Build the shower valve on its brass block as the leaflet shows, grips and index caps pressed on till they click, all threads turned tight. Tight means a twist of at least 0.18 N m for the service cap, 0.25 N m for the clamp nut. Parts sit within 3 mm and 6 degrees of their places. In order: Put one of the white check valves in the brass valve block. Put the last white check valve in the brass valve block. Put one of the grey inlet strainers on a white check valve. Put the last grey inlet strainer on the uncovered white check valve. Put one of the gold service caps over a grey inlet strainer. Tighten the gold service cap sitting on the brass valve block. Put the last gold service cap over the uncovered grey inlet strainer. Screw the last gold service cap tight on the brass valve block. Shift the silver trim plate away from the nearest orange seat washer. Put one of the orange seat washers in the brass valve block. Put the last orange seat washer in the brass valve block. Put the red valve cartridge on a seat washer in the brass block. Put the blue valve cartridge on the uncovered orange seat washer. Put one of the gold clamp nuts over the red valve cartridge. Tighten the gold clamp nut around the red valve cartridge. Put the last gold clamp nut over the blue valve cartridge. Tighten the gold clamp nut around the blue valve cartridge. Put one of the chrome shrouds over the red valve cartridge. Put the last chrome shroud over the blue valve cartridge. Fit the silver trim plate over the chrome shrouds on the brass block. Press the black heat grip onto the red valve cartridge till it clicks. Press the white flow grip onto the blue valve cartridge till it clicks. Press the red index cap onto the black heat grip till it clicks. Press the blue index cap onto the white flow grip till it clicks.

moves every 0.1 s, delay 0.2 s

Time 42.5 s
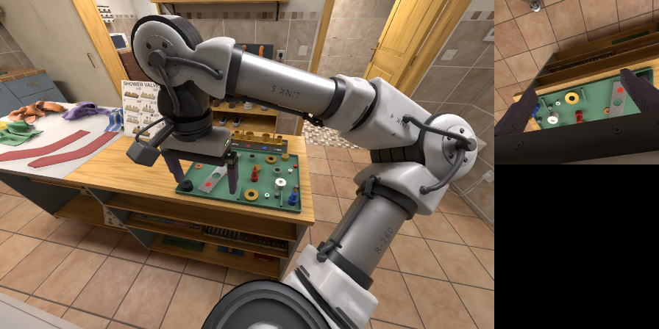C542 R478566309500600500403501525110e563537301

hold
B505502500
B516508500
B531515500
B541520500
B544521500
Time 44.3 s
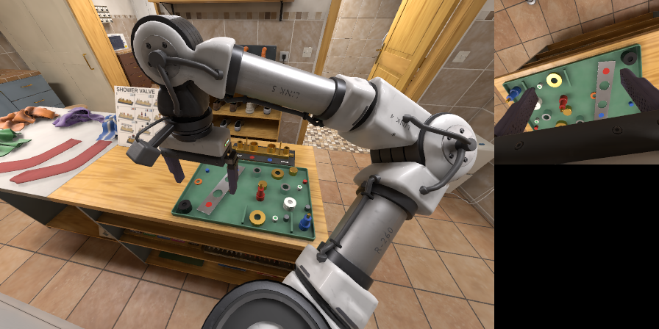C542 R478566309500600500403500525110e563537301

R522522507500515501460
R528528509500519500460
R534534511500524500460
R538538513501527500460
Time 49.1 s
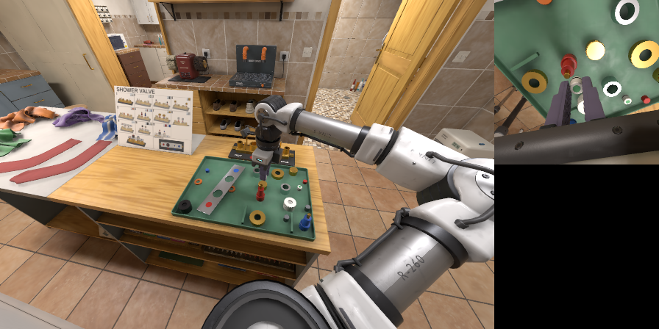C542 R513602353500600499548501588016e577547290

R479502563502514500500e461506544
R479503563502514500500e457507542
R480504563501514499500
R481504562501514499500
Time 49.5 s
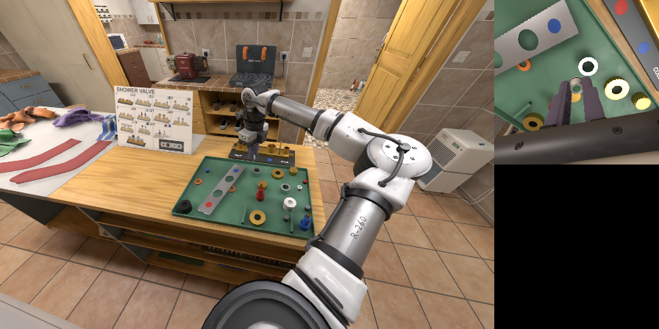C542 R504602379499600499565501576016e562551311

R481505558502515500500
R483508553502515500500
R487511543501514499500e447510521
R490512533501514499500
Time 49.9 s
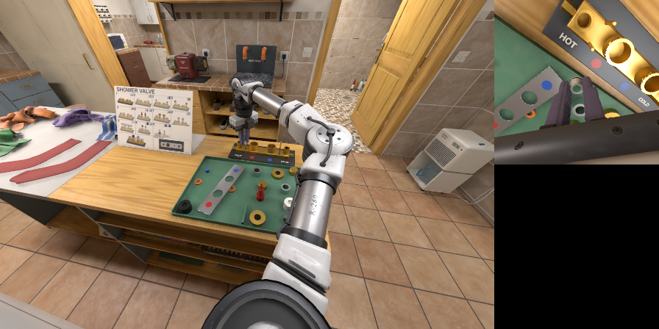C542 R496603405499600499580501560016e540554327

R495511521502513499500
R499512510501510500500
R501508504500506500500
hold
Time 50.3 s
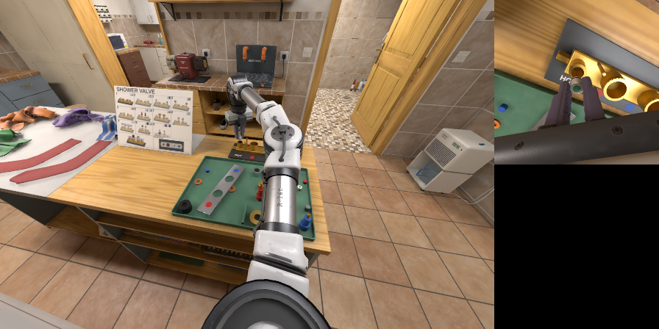C542 R491608419500600500590500543016e521559334

R500501500
hold
hold
R501504500
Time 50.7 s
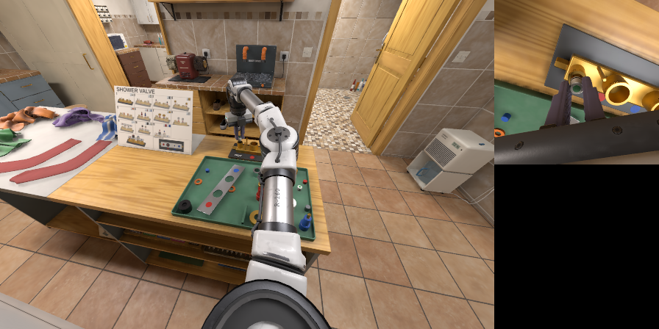C542 R491610420500600500592500538016e520560335

R501507499
R501508499
R500507499
R499506500
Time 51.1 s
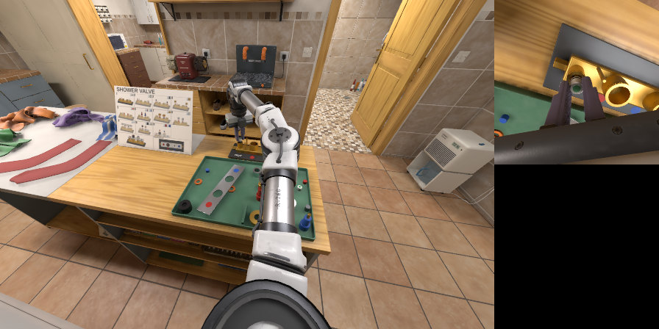C542 R491611420500600500592500538016e521560335

R500507500
hold
hold
hold
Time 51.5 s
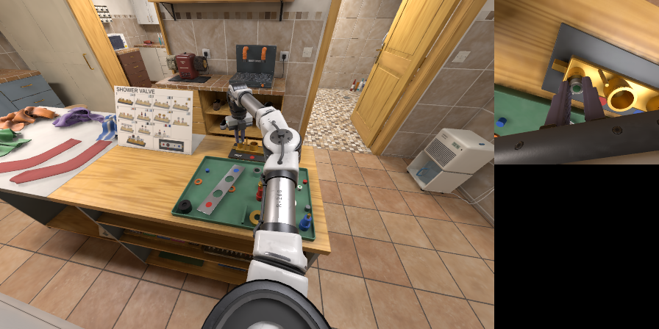C542 R491614420500600500592500538016e521562335

hold
R500500500500500500515
hold
hold
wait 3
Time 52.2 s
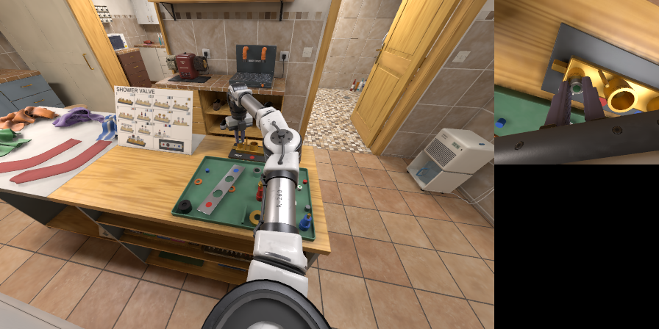C542 R491614420500600500592500538022e522562335

hold
hold
R500488500
R502477497500499500500
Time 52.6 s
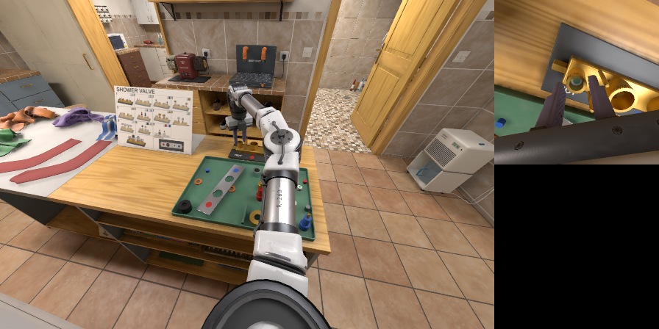C542 R491614420500600500592500538031e522562335

R511472488500498500500
R523476477500498500500
R536486465
R544496456500498500500
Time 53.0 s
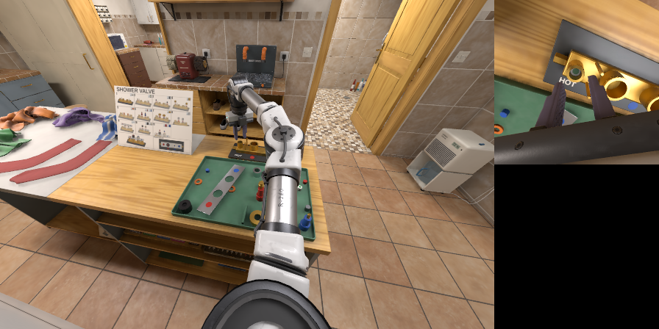C542 R493607418500600500592500540031e524558333

R548506451
R548510451499498500500
R547513451
R547514451499498500500
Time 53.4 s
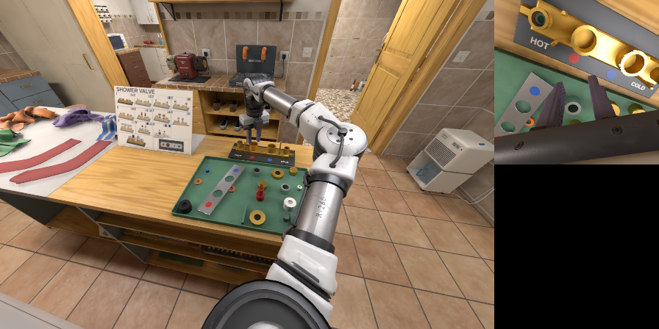C542 R509604401500600501591499542031e551551320

R547515451
R547515452499498501500
R545515455
R541515458499498500500
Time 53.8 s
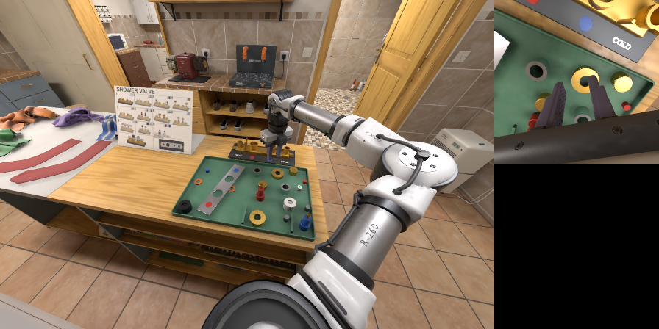C542 R529609380501600501590499544031e572551300

R534514465
R527512472499498500500
R519511482
R511510489499499500500
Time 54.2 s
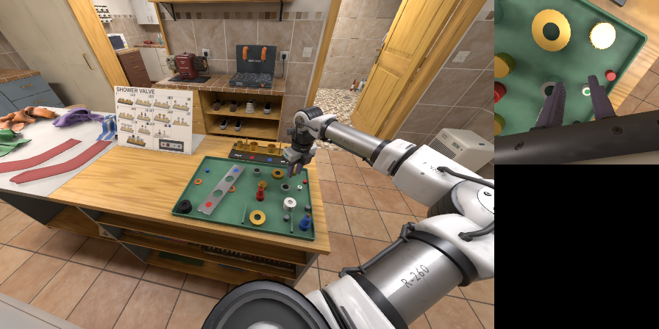C542 R546615363500600501589499546031e584553280

R504506495
R501502498
hold
hold
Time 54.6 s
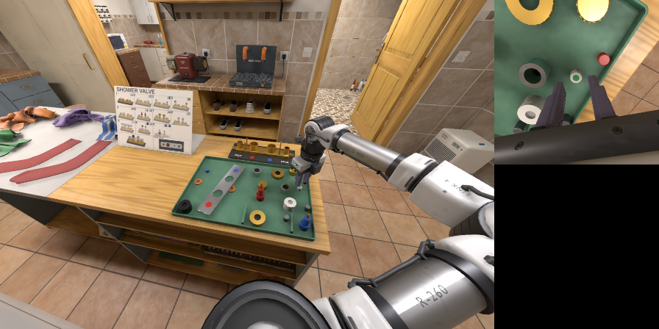C542 R551619357500600500588500548031e587555274

R500509500
R499518501
R499520500
R500515500
R500508500
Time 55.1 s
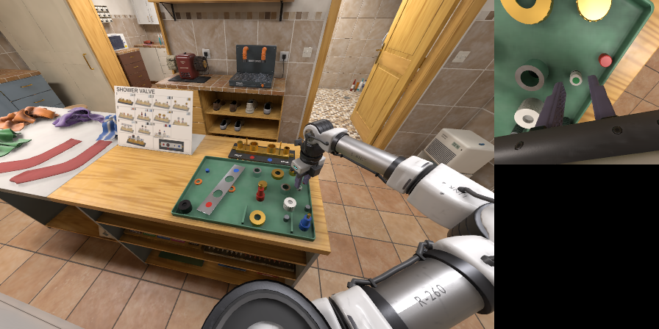C542 R551622357500600500588500547031e587556274

hold
hold
hold
R500500500500500500469
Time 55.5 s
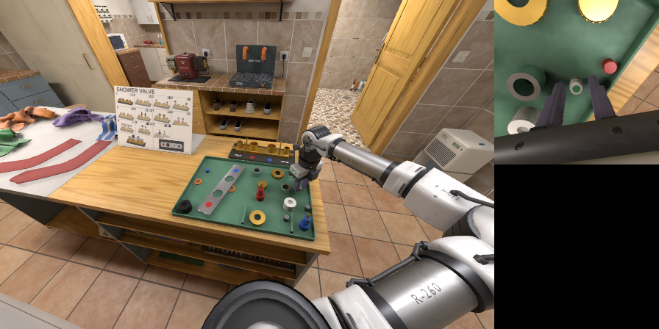C542 R551626357500600500588500548031e587558275

hold
hold
hold
hold
hold
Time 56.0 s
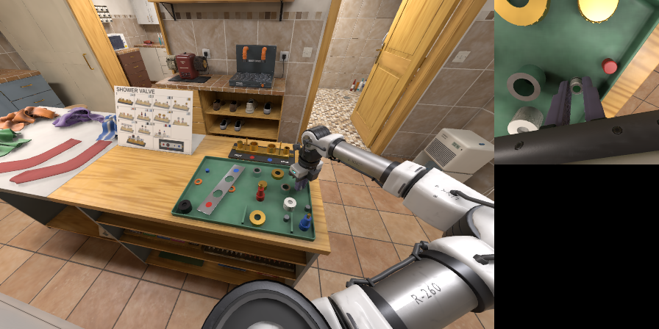C542 R551626357500600500588500548016e587558275

hold
R500499500
R500495503
R499488507500501500500
R498482517
R497480530500502500500
R496481540500502500500
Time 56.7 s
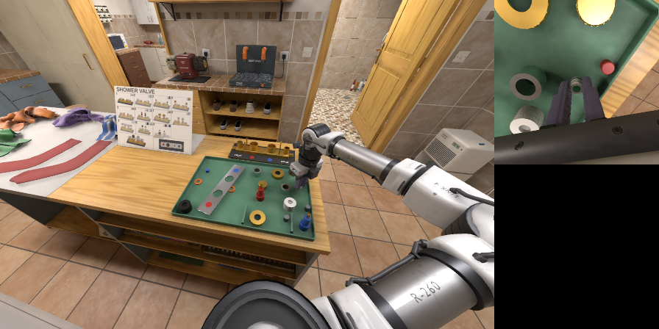C542 R551624359500600500588500547016e587557276

R494482546501502500500
R494482548501503499500
R495482549
R495484550501502499500
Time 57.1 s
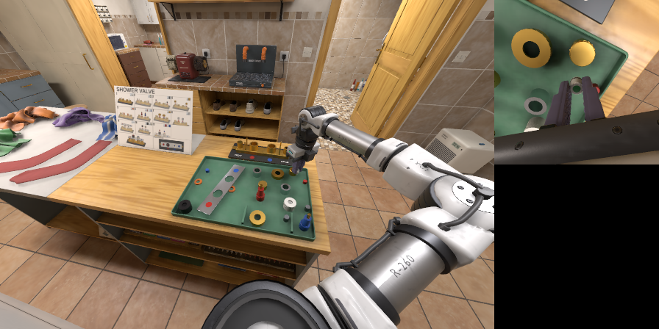C542 R549616374499600500589501545016e580555289

R495487550501502500500
R495491546501502500500
R496497538500503499500
R498503527
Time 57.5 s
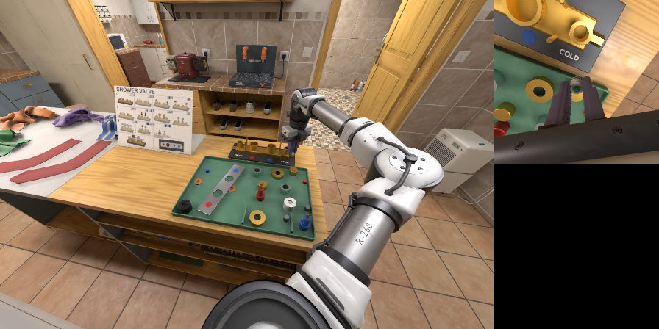C542 R547609395499600500591501542016e568555307

R499508515501502499500
R500508506
hold
hold
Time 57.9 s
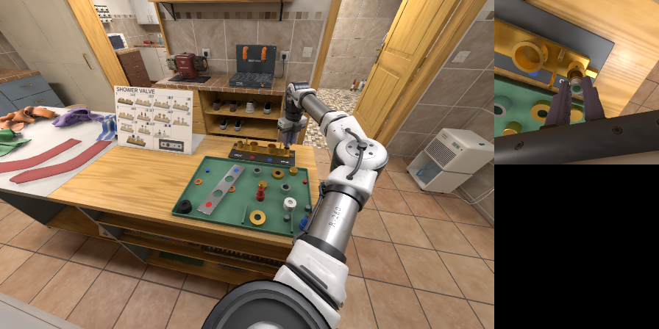C542 R546610407500600500592500539016e557558317

hold
R500501500
R500502500
R500505500
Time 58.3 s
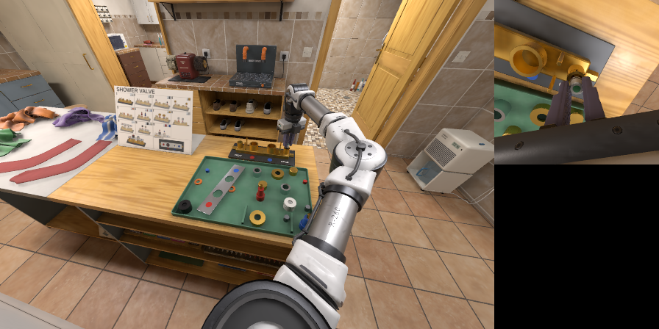C542 R546611407500600500592500538016e557558318

R500506500
R500506500
R500504500
R500503500
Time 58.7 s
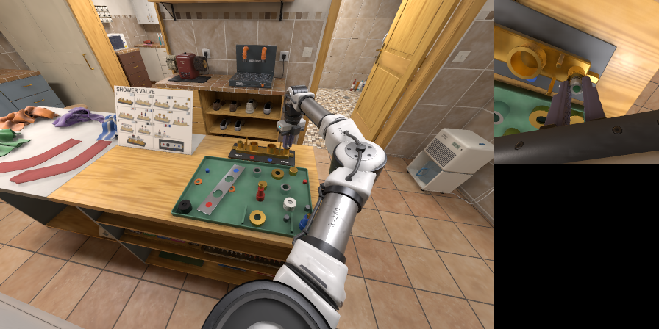C542 R546613407500600500592500538016e558559318

hold
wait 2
R500500500500500500515
hold
hold
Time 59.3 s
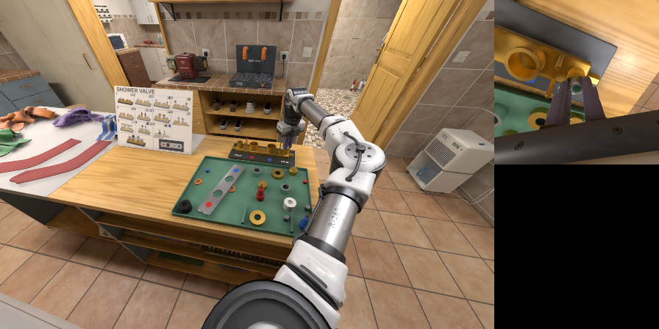C542 R546614407500600500592500538016e558560318

hold
hold
hold
hold
